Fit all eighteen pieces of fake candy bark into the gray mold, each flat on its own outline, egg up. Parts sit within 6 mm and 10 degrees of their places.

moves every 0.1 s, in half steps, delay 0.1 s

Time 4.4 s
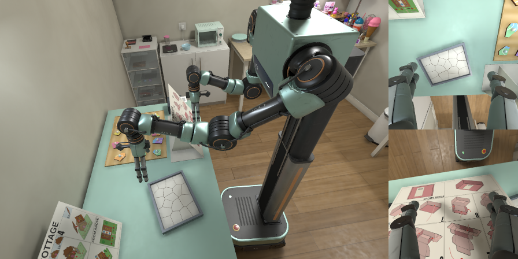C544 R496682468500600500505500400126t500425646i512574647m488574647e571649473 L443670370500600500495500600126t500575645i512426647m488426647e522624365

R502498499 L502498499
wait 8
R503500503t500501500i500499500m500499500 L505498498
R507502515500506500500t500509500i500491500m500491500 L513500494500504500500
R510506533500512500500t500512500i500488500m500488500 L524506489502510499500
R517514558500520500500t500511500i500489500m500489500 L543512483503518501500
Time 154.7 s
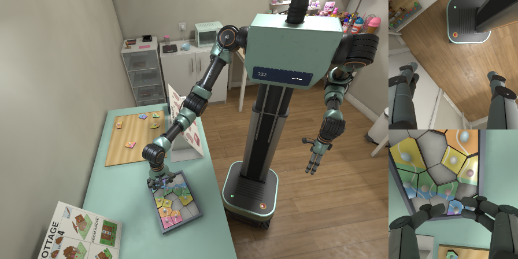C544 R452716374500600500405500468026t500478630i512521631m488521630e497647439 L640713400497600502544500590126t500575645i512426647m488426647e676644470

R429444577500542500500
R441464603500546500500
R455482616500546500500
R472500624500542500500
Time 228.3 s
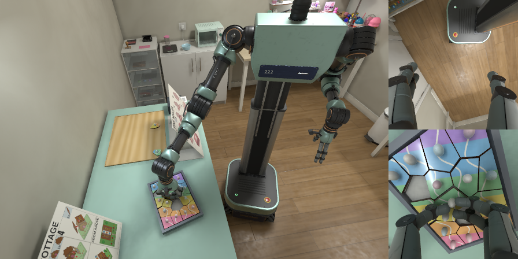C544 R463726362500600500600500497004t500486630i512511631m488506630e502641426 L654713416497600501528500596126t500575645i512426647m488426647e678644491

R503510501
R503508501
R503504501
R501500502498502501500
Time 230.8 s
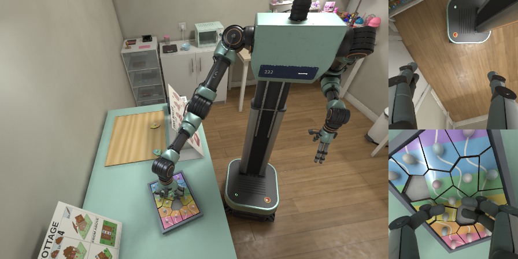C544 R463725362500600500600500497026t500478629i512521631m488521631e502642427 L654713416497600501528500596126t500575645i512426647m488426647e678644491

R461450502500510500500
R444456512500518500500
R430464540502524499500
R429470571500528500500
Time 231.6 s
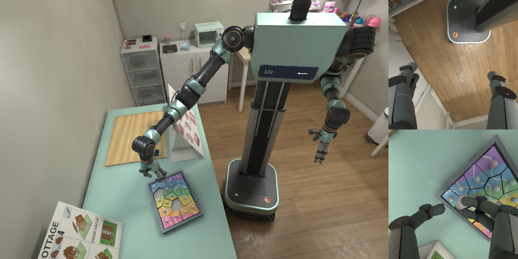C544 R443712380500600500595500469026t500478629i512521631m488521631e489640444 L654712416497600501528500596126t500575645i512426647m488426647e678644491

R474510619500530500500
R480518618499530498500
R485524618499528498500
R488530621500528500500
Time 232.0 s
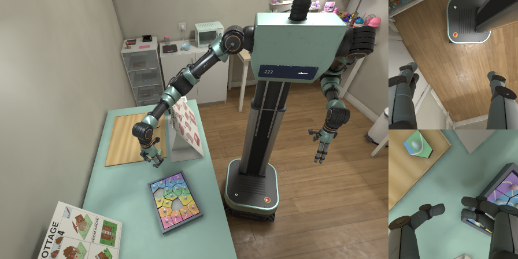C544 R437714404500600500587500450026t500478629i512521631m488521631e481636468 L654712416497600501528500596126t500575645i512426647m488426647e678644491

R491532613500528500500
R493532602500524500500
R496526579500518500500
R498518555502514499500
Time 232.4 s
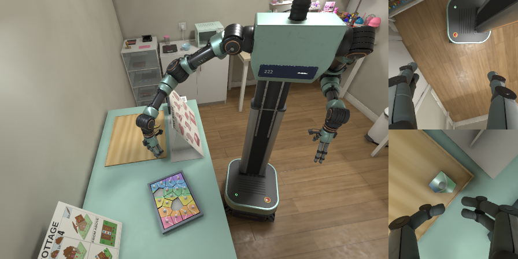C544 R435722429500600500575500433026t500478629i512521631m488521631e476627485 L654712416497600501528500596126t500575645i512426647m488426647e678644491

R500508530
hold
R501498502500500500500
R502498499
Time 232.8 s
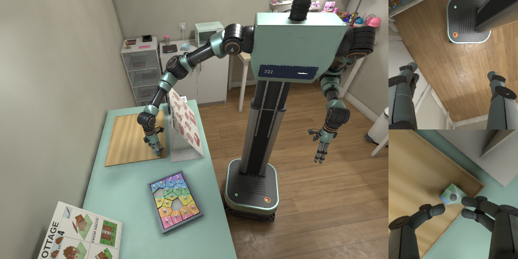C544 R434724435500600500571500430026t500478629i512521631m488521631e476624489 L654712416497600501528500596126t500575645i512426647m488426647e678644491

hold
hold
R504506500t500505500i500495500m500496500
R506516499499502503500t500506500m500495500
R506522499i500495500m500495500
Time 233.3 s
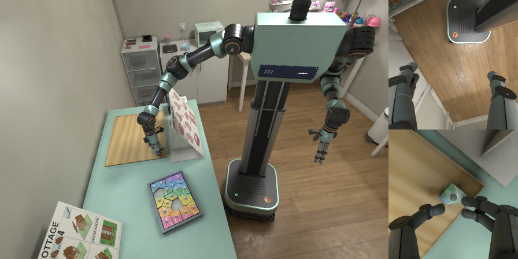C544 R434725435501600500571500430025t500478629i512521631m488521631e476625489 L654712416497600501528500596126t500575645i512426647m488426647e678644491

R504520500t500503500i500495500m500495500
R503514501t500502500i500495500m500495500
R503508501t500502500i500495500m500495500
Rt500503500i500495500m500495500
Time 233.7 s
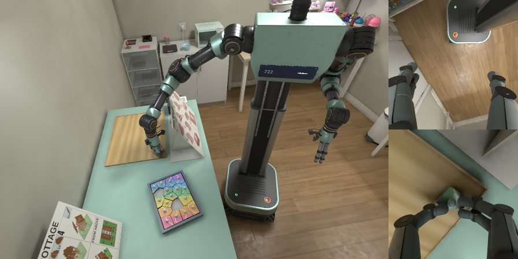C544 R435729435500600500571500429013t500484629i512514631m488514631e478629488 L654712416497600501528500596126t500575645i512426647m488426647e678644491

Rt500504500i500495500m500495500
R502498499t500501500i500497500m500495500
Rt500498500i500500499m500495500
Rt500500499i500498499m500500499
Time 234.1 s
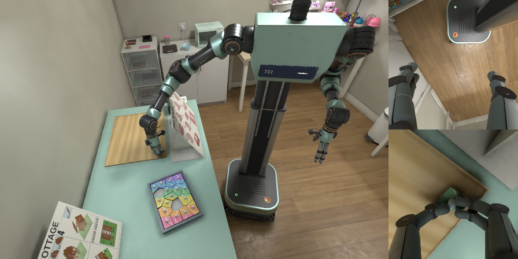C544 R435729435499600500571500429006t500486630i512511632m488509631e479629487 L654712416497600501528500596126t500575645i512426647m488426647e678644491

Rt500503498i500497498m500500499
Rt500505498i500496498m500500499
R501486502
R500474500
R498458496500508500500
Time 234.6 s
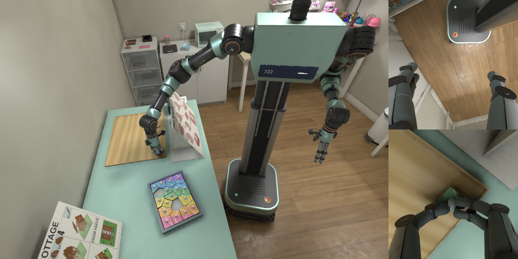C544 R435729435500600500571500429005t500486629i512511631m488507630e478629488 L654712416497600501528500596126t500575645i512426647m488426647e678644491

R499452492500520500500
R496458486500538500500
R494472483500554500500
R493480479499568498500
